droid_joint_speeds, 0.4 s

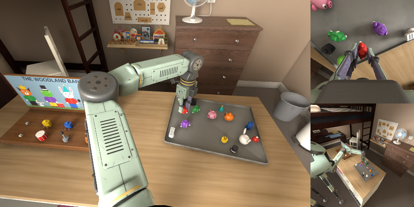R joints -36 102 94 88 78 86 -102, 783 -84 846, 0 0 -100, -77 64 0, 24. Torso joints 617. Base. Head 5 42. Camera 239 7 1354, 74 6 -67, 9 -100 0

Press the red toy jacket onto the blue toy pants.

[0.00, 0.09, -0.09, -0.04, -0.09, 0.10, 0.03, 0.88, 0.000, 0.000, 0.000, 0.000, 0.00, 0.00]
